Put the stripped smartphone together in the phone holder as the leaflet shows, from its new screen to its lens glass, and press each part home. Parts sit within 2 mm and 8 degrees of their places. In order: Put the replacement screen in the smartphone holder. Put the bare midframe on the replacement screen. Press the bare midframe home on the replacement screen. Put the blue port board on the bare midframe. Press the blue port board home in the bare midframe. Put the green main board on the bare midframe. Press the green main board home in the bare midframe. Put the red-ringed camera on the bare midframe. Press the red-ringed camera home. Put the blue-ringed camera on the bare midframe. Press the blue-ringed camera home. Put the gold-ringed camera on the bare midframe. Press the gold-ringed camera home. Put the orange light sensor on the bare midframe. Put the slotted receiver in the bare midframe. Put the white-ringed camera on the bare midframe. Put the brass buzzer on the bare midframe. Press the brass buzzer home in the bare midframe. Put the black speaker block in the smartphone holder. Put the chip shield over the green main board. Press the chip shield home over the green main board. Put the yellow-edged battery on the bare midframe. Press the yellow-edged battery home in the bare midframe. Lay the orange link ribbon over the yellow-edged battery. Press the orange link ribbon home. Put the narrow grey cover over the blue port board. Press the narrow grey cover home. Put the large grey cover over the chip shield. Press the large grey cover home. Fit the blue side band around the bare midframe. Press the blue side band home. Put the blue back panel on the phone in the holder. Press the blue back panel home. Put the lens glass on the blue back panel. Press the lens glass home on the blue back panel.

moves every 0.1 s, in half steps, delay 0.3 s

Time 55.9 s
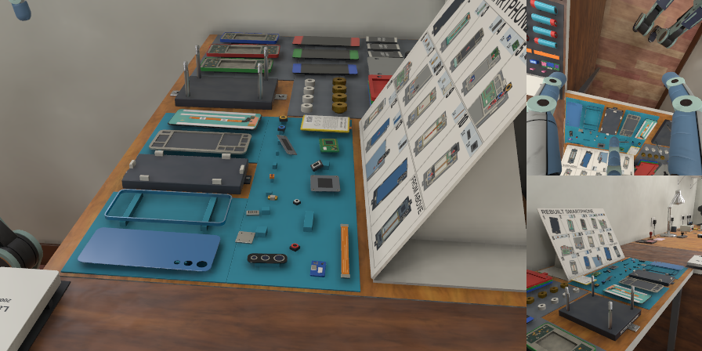C528 R404538426500600500539500592142t500418647i571541647m429541647e353431482

hold
B503498502
B511494507
B522489513
B533484519
B542479524
B549475529
B554473532
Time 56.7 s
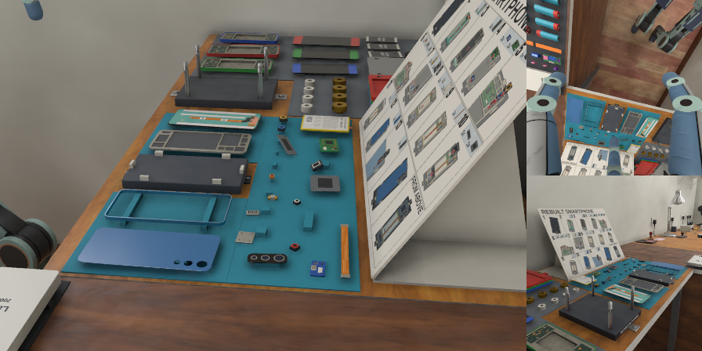C528 R410538423500600500536500593142t500418647i571541647m429541647e357431478

B557472533
B557472534
B556473534
B553474531
B547477528
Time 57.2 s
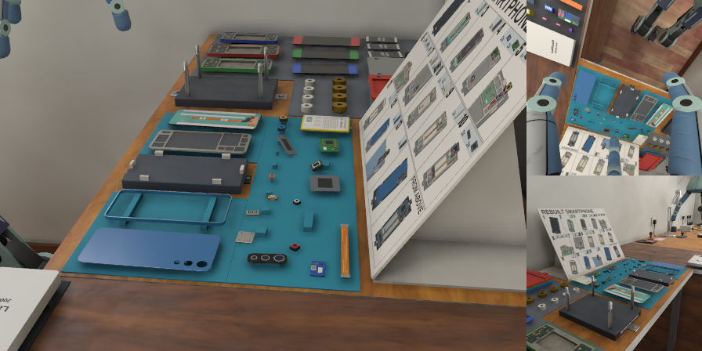C528 R441538409500600500525500597142t500418647i571541647m429541647e380431459

B539480523
B530485518
B519490512
B509496506
hold
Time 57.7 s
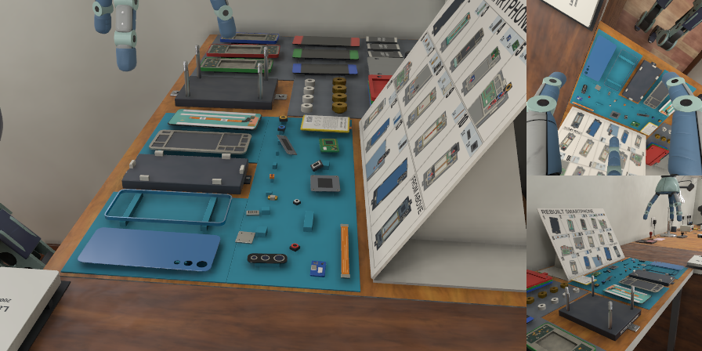C528 R470538401500600500515500599142t500418647i571541647m429541647e406431443

hold
hold
hold
hold
hold
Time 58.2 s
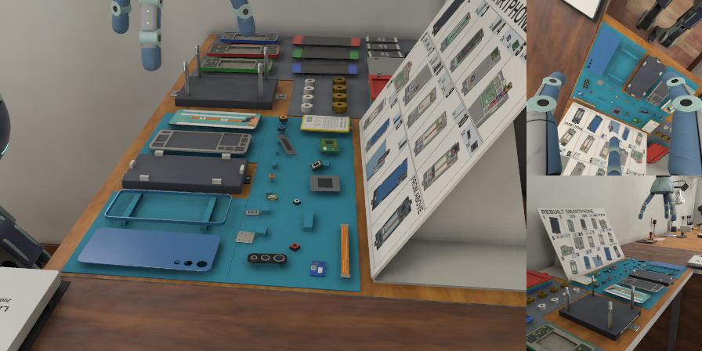C528 R474538400500600500513500599142t500418647i571541647m429541647e411431441

hold
R500504500
R500514500e500514500
R498530500e498532500
R498542500e500544500
R500550500e504546499
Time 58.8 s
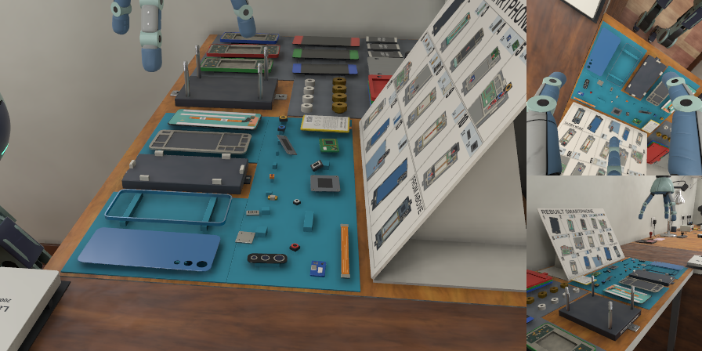C528 R474538400500600500513500599142t500418647i571541647m429541647e411431440

R502550500e504544499
R502544500e502542500
R500540500e500540502
R500538500e500540502
R500534500e498540502
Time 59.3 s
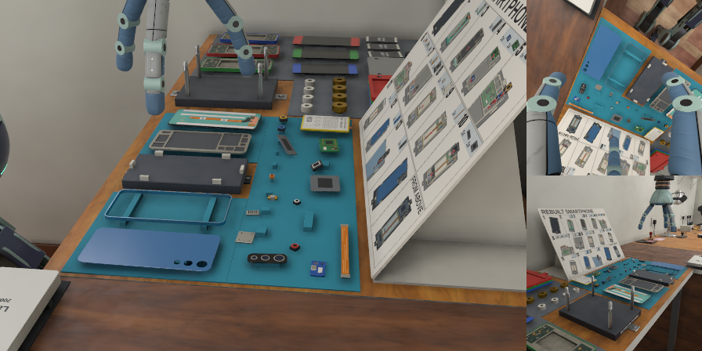C528 R474550400500600500513500599142t500418647i571541647m429541647e411441440

R500524500e497534505
hold
hold
hold
hold
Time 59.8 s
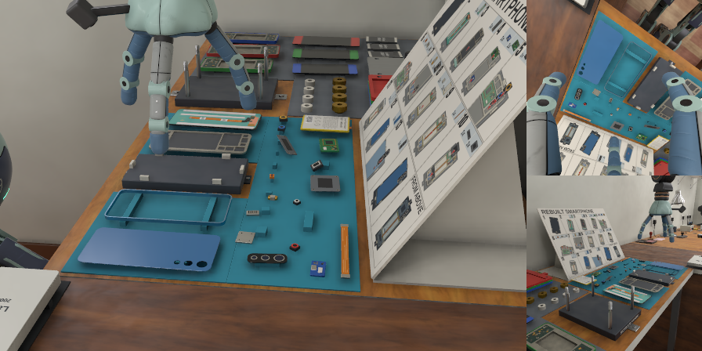C528 R474560400500600500513500599142t500418647i571541647m429541647e411452441

hold
hold
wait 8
R500500512500506500500t500508500i493496500m507496500
R499502527500516500500t500512500i490494500m510494500
R498508545500526500500t500511500i490494500m510494500
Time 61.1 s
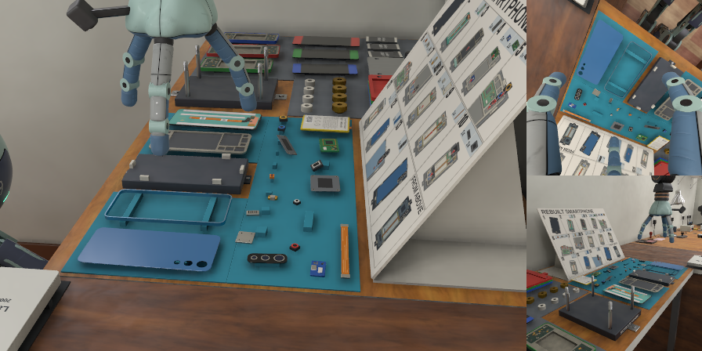C528 R474560400500600500513500599142t500418647i571541647m429541647e411452441

R497516562500536500500t500509499i491495499m509495499
R494520572500542500500t500506500i491495500m509495500
R495522574500544500500t500505500i490495500m510495500
R495524574502544500500t500505500i490494500m510494500
R495524576502544500500t500507500i490494500m510494500
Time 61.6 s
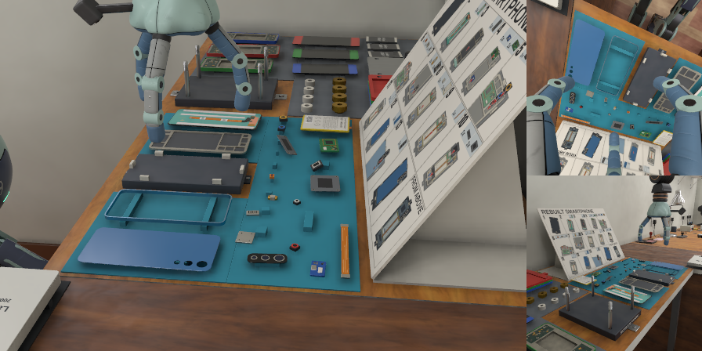C528 R473562409500600500532500595121t500431647i559534647m441534647e409451444

R495524576502544500500t500508500i491495500m509495500
R495526574502544500500t500508500i496498500m504498500
R495528576502546500500t500508500i497498500m503498500
R495526576502546500500t500508500
R495526576502544500500t500508499i484491497m516491497
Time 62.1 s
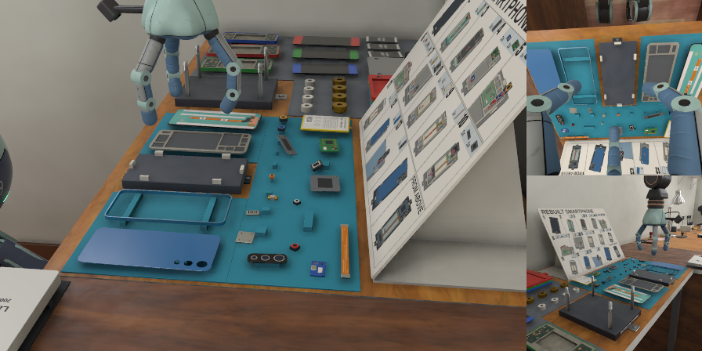C528 R472568430500600500567500574092t500441647i545526647m455526647e407450449

R495528576502544500500t500501500i499499500m501499500
R495530576500546500500t500513498i486492497m514492497
R495530574500544500500t500500501i507504501m493504501
R495530576502544500500t500499500
R495530576502546500500
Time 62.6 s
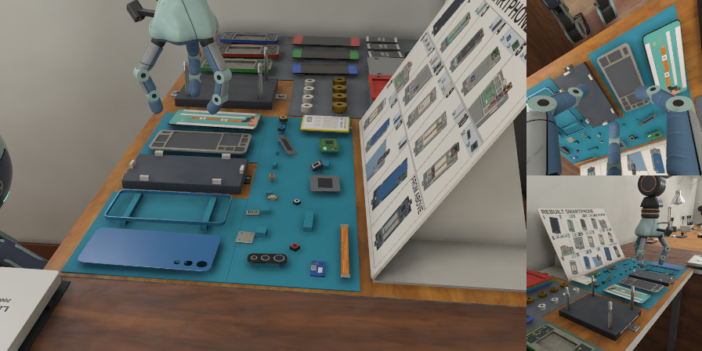C528 R471576451500600500592500540069t500452646i535520646m465520646e410450453

R494530572502544500500
R496530568502540498500
R497526551502530498500
R498520533502520500500
R500510514502510500500
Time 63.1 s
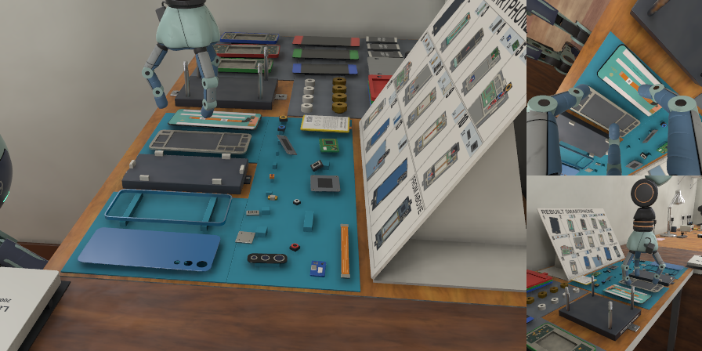C528 R469584471500600499600500499079t500452646i541524647m459524647e416453458

R501502504
hold
hold
hold
R498508500500500502500
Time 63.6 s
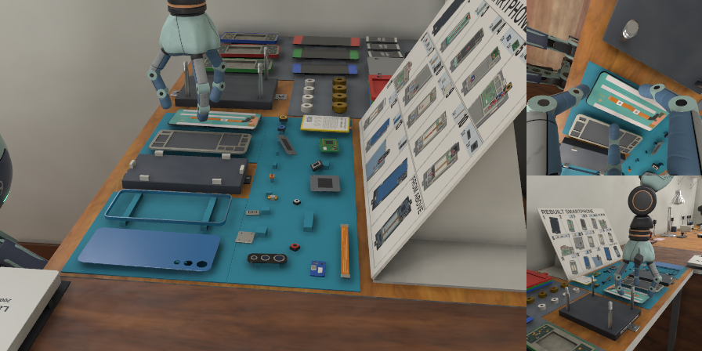C528 R469588479501600500598499482080t500452646i541524647m459524647e419456462

R498516498
R500518498
R500516500498500500500
R500510500
hold
R500500500
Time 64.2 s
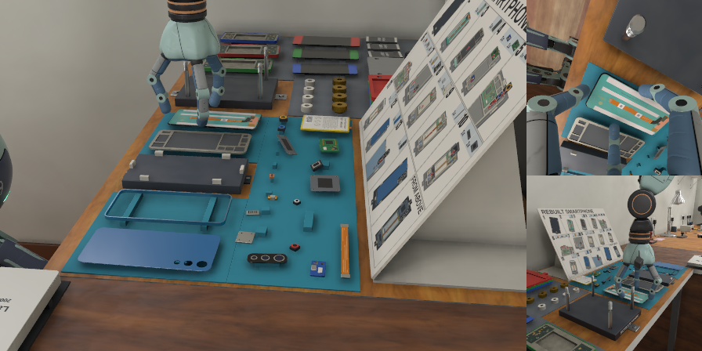C528 R469591479500600500598500482080t500452646i541524647m459524647e421457462

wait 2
Rt500505499i496498499m504498499
hold
Rt500505498i496498498m504498498
Rt500505497i495497497m505497497
Rt500504499i494497499m506497499
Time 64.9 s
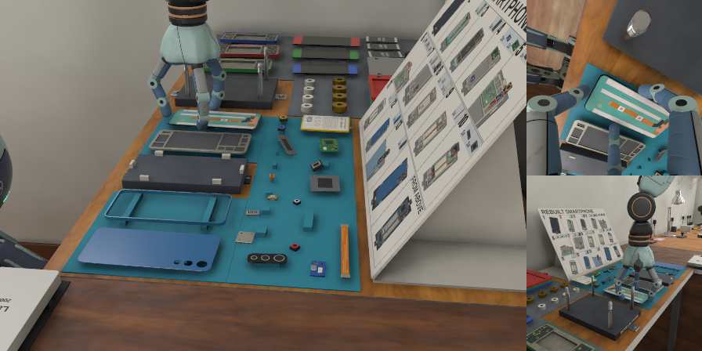C528 R469592479500600499598500482076t500454646i540523646m460523646e422457463

Rt500503500
R500498500i495498500m505498500
R500492500
R500488500
R500486500
R500488500
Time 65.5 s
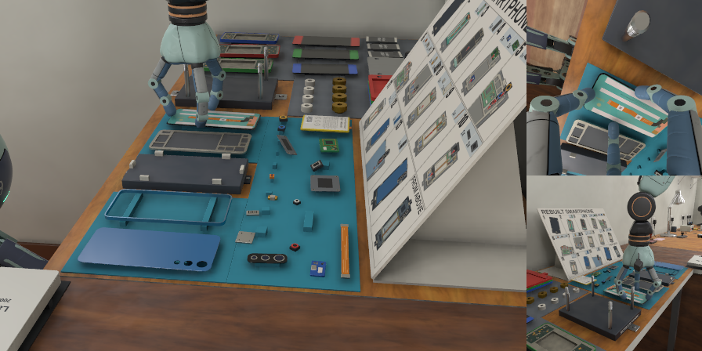C528 R469592479500600499598500482066t500461644i537520645m463520645e422457463

hold
hold
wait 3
R499492482500500502500
R495486458501498504500
R491484426501498504500
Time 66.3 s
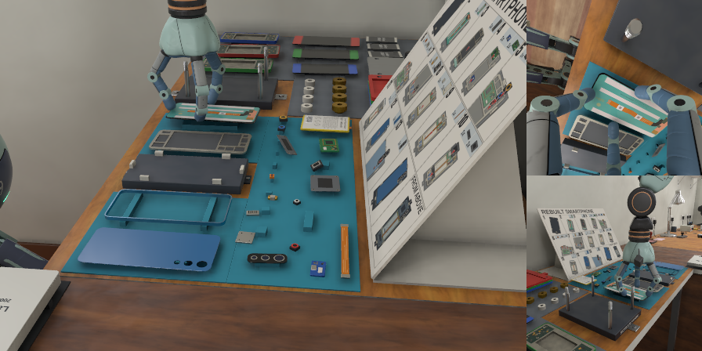C528 R469589479500600499598500482066t500461644i537520645m463520645e420456462

R488484399501496506500
R485486383501496508500
R485490381499496508500
R485494383499496508500
R485498391499496506500
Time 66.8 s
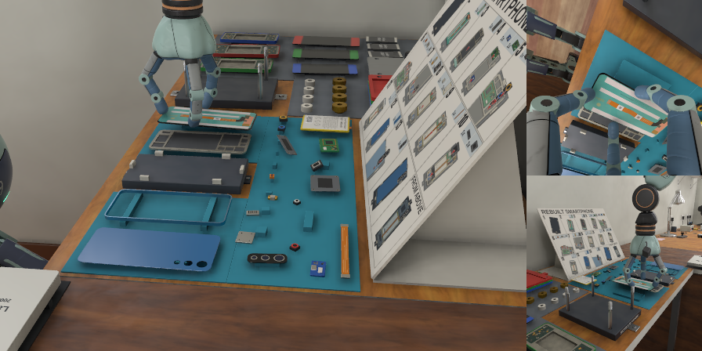C528 R467586464496600501599504484066t500461644i537520645m463520645e417454456

R489504415499498504500
R493508446499498504500
R497508474
R501508492
R500508498
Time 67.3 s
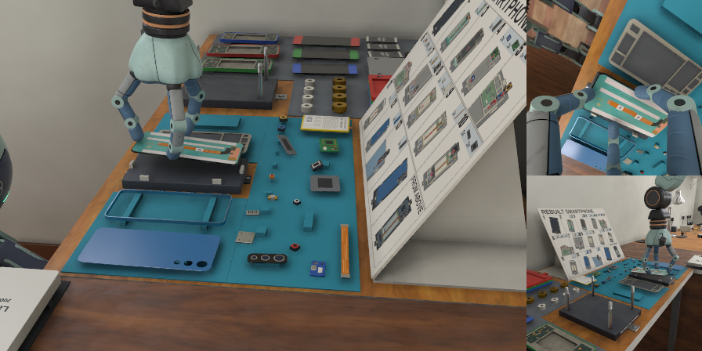C528 R463584435491600502599510487066t500461644i537520645m463520645e416454448

R500506500498500500500
R500504500
R500504500
hold
hold
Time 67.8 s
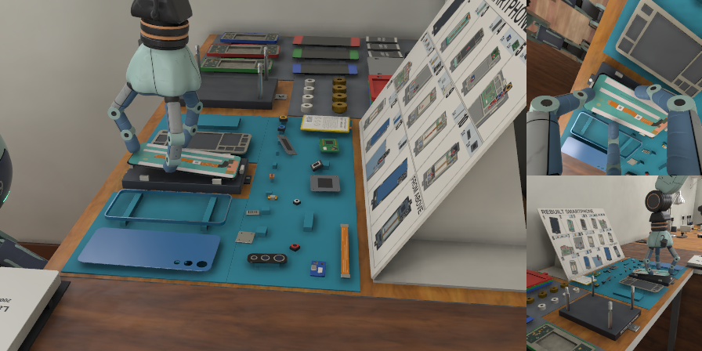C528 R462587432489599501599511488066t500461644i537520645m463520645e418455446

hold
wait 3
R500504502
R500506502
R500508502
R500510500
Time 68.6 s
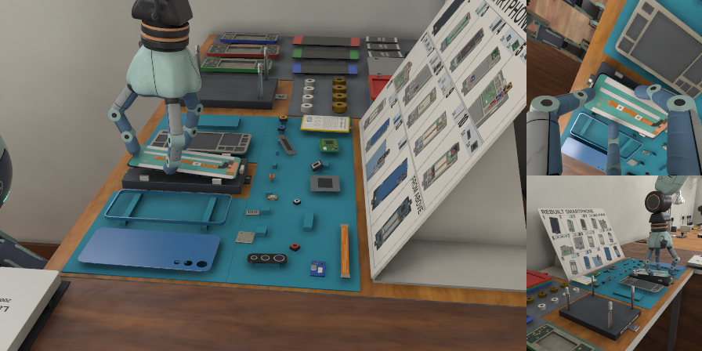C528 R462587432489599501599511488066t500461644i537520645m463520645e418455446

R500510500
R500508500
R500504500
hold
hold
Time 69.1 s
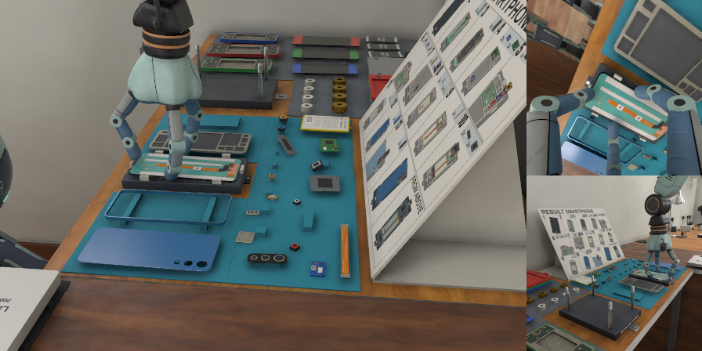C528 R462590432489599501599511488066t500461644i537520645m463520645e420456446

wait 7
Rt500497501i498501500m502501500
Rt500494502i502503501m498503501
Rt500492502i504504501m497504501
R500498500i504504501m496503501
R500496500
R500492500i502501501
R500490500
R500492500
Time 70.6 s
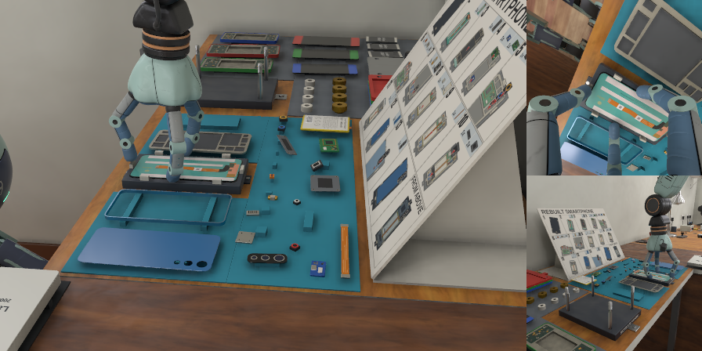C528 R462590432489599501599511488076t500454646i539523646m461523646e420456446

Ri499499500
hold
Ri499500500
hold
hold
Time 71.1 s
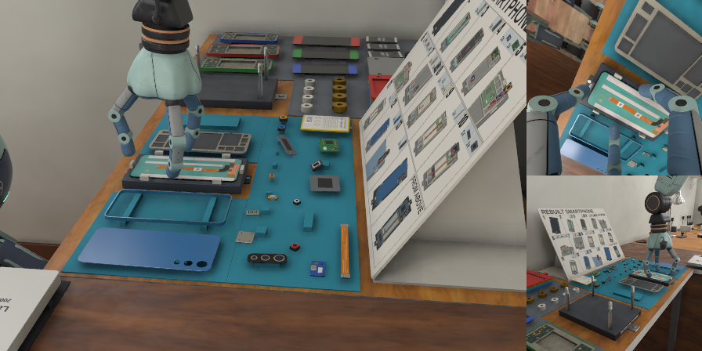C528 R462588432489599501599511488078t500453646i541524647m459524646e419456446

R504496499498500498500t500509494i490494489m510494490
R510494498497500496500t500512490
R516496497499498494500t500512490i489494488m511494488
R522504498501498492500t500505494i496498494m504498494
R526512497500500490500i498498496m503499496
R526518497498502490500
R520520497499500492500t500501498
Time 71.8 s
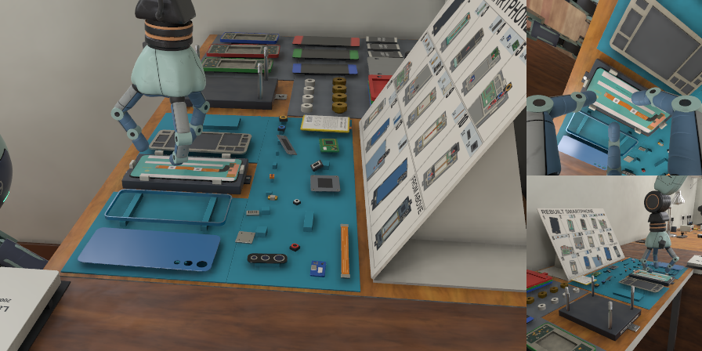C528 R465587432493600500599507489052t500465637i529517635m471517635e418455446

R512518498t500502497
R506516499499500496500t500505499i493497497m507496497
R502514500t500499502i500501500m500499500
R500508500t500501500i499500500m500499500
R500506500t500499499i503502502m496502502
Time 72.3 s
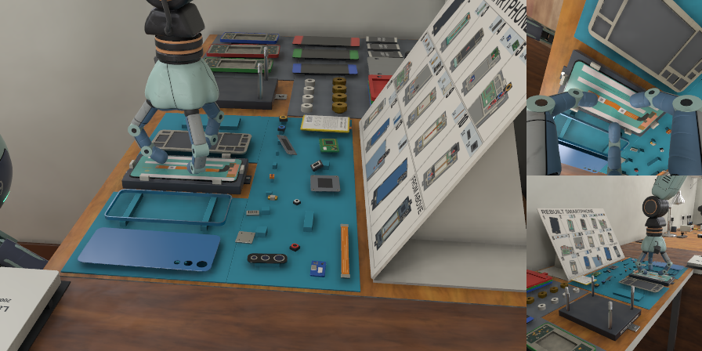C528 R470592431499600499599501488048t500467633i528516632m473516633e422458446

Rt500499498i502501501m498501501
R500500500
R500490500m499501500
R498480500
R498474500
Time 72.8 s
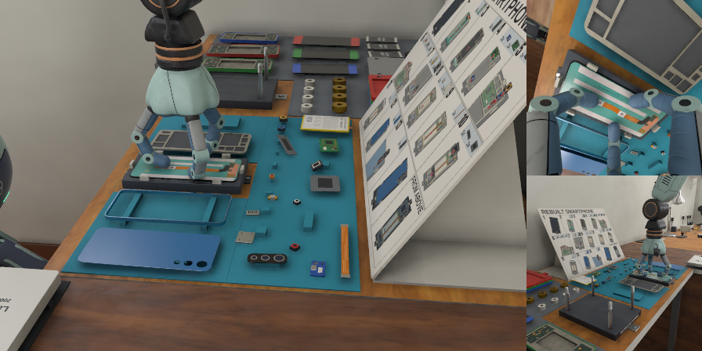C528 R471594431500600499599500488046t500468632i527515632m473515633e424459445

R500478500t500500501
R502488500
R500496500
hold
hold
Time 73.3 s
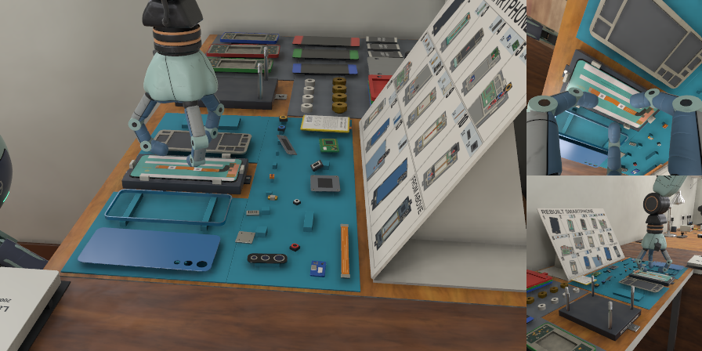C528 R471589431500600499599500488048t500468632i528516632m472516633e420456446

hold
R498494511t500497506i511506514m490506514
R496490523t500487513i513508514m487508514
R491490538t500485512i512507511m488507511
R487494553502502500500
R485498564
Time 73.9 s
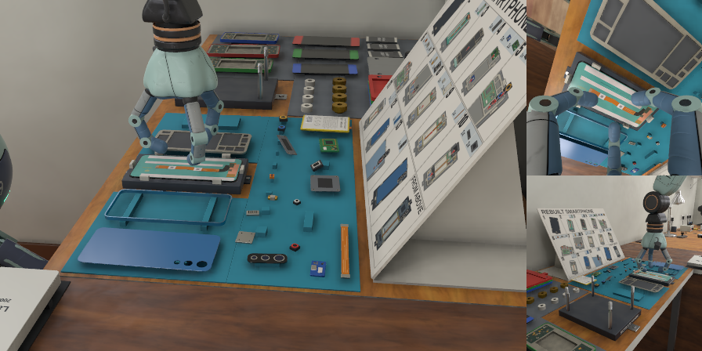C528 R470587432500600499599500488058t500466636i533519640m467519640e419456447

R485502564
R487504563500502502500
R486508559
R490510544
R493510528
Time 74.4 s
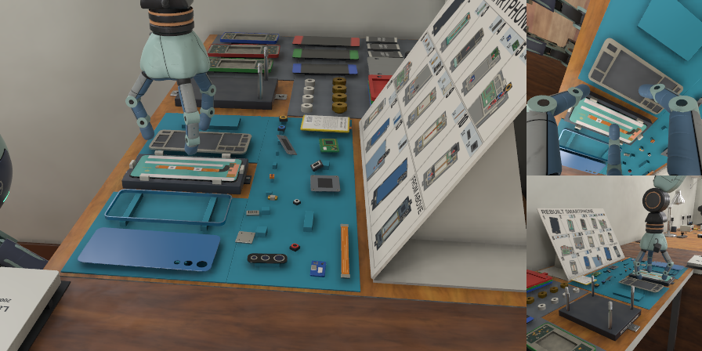C528 R467587448500600499599500487080t500452646i541524646m459524647e416453451

R496508513
hold
hold
hold
hold
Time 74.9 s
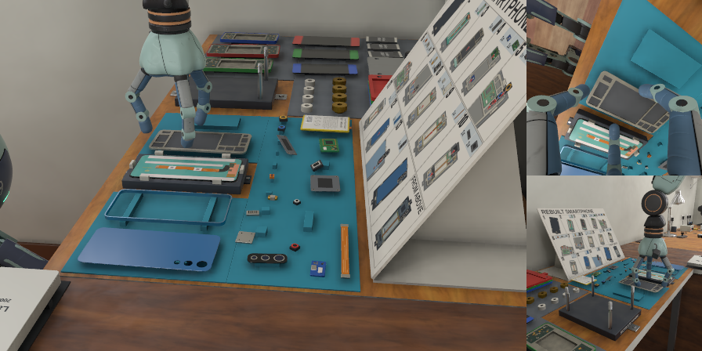C528 R465589456499600499599501486080t500452646i541524646m459524647e416454454

R500506500
R500512500
R500514500
R500514500
hold
R500502500
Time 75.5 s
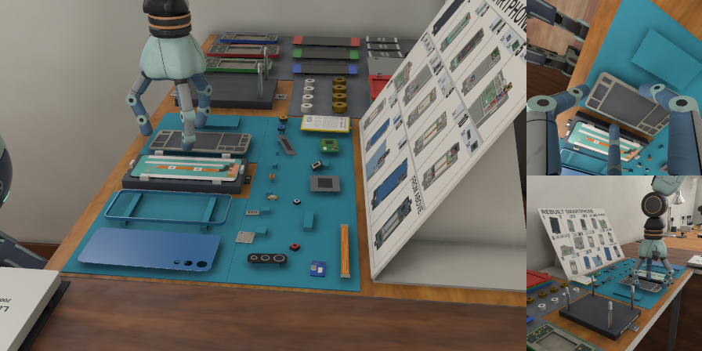C528 R465591456499600499599501486080t500452646i541524646m459524647e418454454

R500500500502500498500
hold
hold
Rt500505499i496497499m504497499
hold
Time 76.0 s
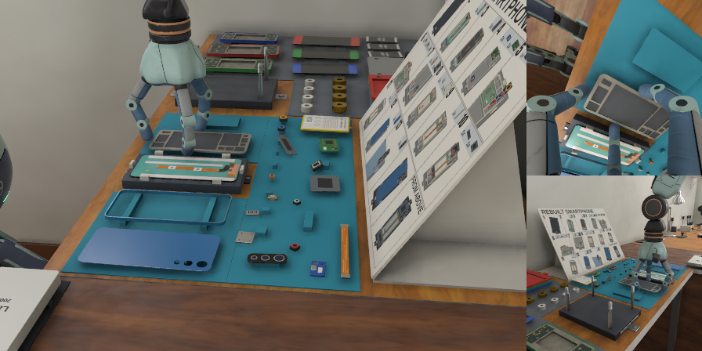C528 R465592456500600500599500486080t500452646i541524646m459524647e419455454

Rt500505499
Rt500504498i496498498m504498498
Rt500504500i494497500m506497500
hold
R500500500t500503499i495498499m505498499
R500496500
R500490500t500502499
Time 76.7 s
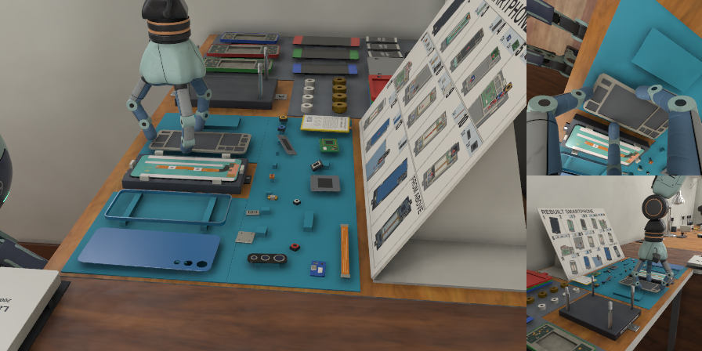C528 R465592456500600500599500486068t500459644i537521645m463521645e419455454

R500486500
R500486500
hold
hold
hold
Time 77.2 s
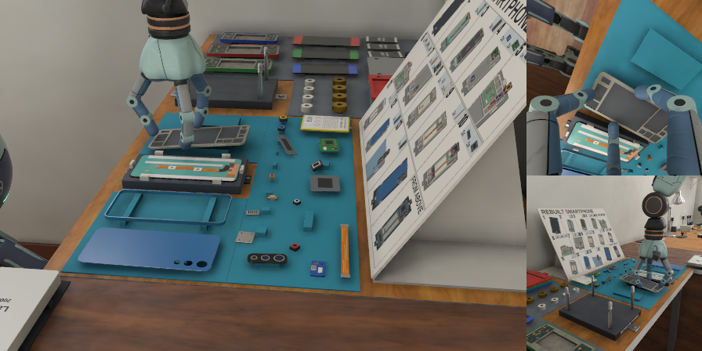C528 R465590456500600500599500486065t500462644i537520645m463520645e417454454

hold
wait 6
R498490480500500502500
R496482454
R492484418501500504500
R490490396501498506500
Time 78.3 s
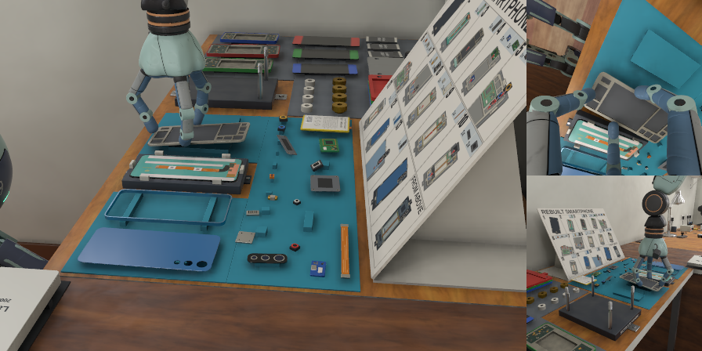C528 R465589456500600500599500486065t500462644i537520645m463520645e416454454

R492498410
R493508438498498502500
R497510470
R498510490
R500510500
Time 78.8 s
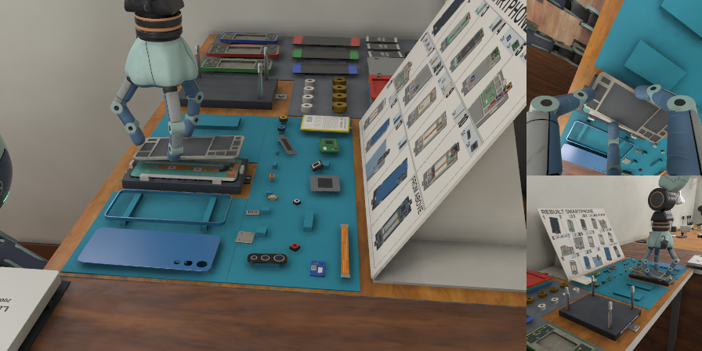C528 R463586436497600502599503487065t500462644i537520645m463520645e414453448

R500510502
R500508500
R500506500
hold
hold
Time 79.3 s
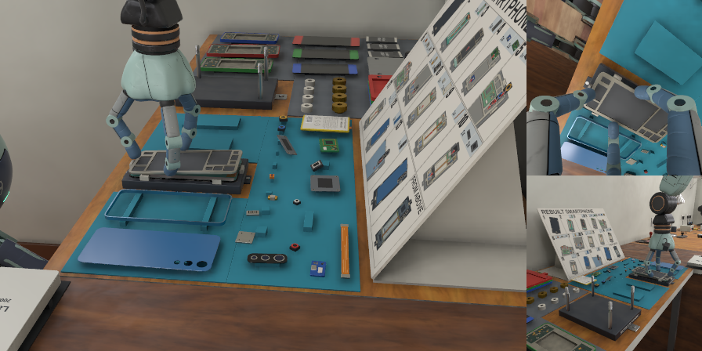C528 R462589432496600501599504488065t500462644i537520645m463520645e417454447

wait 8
Rt500498501i498500500m503500500
Rt500494502i502503501m499502501
Rt500492503i504504502m497504502
Ri505504502m497504502
R500500500m497503501
Rm498502501
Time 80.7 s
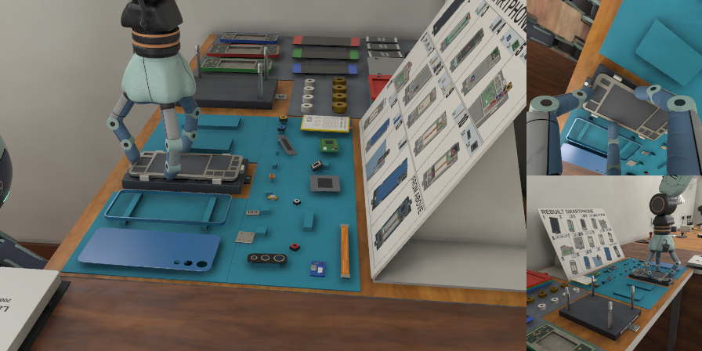C528 R462589432496600501599504488069t500458645i537521645m462520645e417455446

Rt500499500m499501500
hold
Rm500499500
R500498500
hold
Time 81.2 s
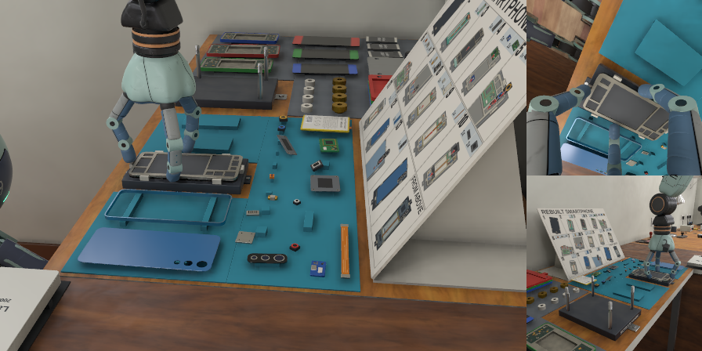C528 R462589432496600500599504488079t500453647i541524647m459524647e417455446

R500496500
R500492500
R500490500
R500492500
hold
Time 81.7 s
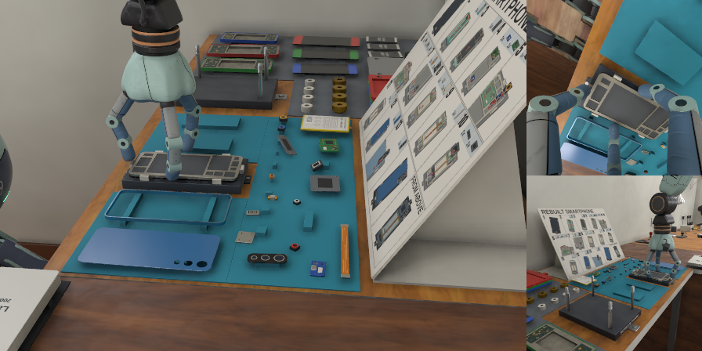C528 R462589432496600500599504488079t500453647i541524647m459523647e417454447

hold
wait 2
R502496500t500507496i494496496m507497495
R506494499t500511491i490494490m511494489
R510494498t500512489i489494488m510494489
R514498498500500498500t500509491i497498498m503499498
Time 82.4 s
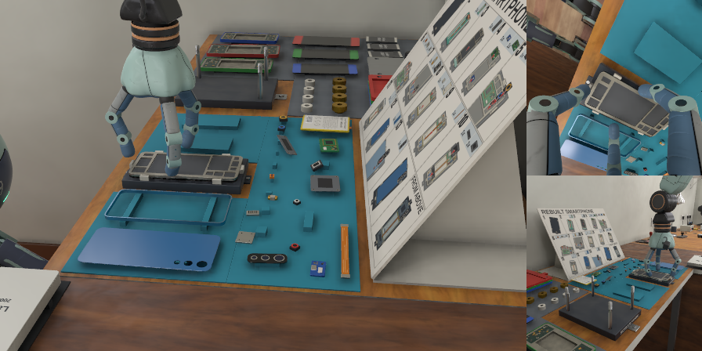C528 R462587432496600500599504488078t500453647i541524647m459523647e416454447

R516502497t500512496i488493497m511494497
R518504499500500498500t500497503i497499496m503499496
R518506499500500498500t500497500i498499494m502499494
R516510497t500496498
R516512497500500498500t500501496
